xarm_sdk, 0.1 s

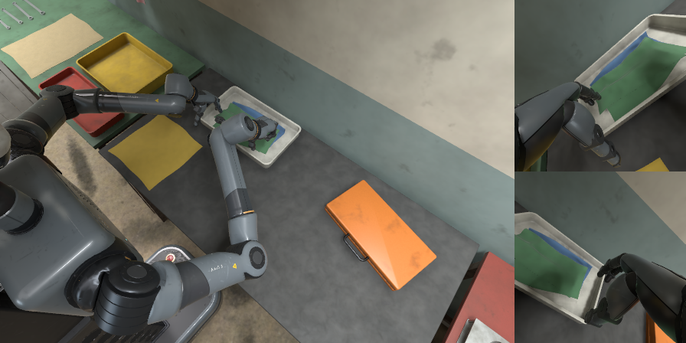R 641 -47 139, 6 -1 -100, 100 1 6, 70, tips 16 4 124, 27 90 125, 6 90 125, -13 40 67. L 617 212 70, -13 -1 -99, -99 -1 13, 96, tips 17 13 122, 29 -107 123, 6 -107 125, -13 -40 67. Base. Camera 194 -430 977, 36 32 -88, 67 -74 0
right.set_servo_cartesian([641.5, -46.6, 138.7, 176.6, 0.4, 90.8])
right.set_gripper_position(618)
right.move_thumb(16.4, 3.7, 123.7)
right.move_index(27.5, 89.8, 124.7)
right.move_middle(5.6, 90.1, 124.6)
right.move_ring(-13.1, 39.9, 66.7)
left.set_servo_cartesian([616.9, 212.5, 69.8, 172.3, -0.4, -89.2])
left.set_gripper_position(850)
left.move_thumb(16.6, 13.0, 121.8)
left.move_index(29.1, -106.5, 123.3)
left.move_middle(5.6, -107.2, 124.6)
left.move_ring(-13.1, -39.9, 66.5)
base.move(0.0, 0.0, 0.0)

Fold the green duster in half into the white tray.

right.set_servo_cartesian([641.5, -46.5, 138.7, 176.6, 0.4, 90.8])
right.set_gripper_position(622)
right.move_thumb(16.5, 3.3, 123.7)
right.move_index(27.2, 90.1, 124.7)
right.move_middle(5.6, 90.3, 124.6)
right.move_ring(-13.3, 39.9, 66.7)
left.set_servo_cartesian([616.9, 212.4, 69.7, 172.3, -0.4, -89.2])
left.move_thumb(16.9, 12.5, 121.9)
left.move_index(29.4, -106.3, 122.8)
left.move_middle(5.6, -98.2, 124.2)
left.move_ring(-13.3, -40.7, 66.2)
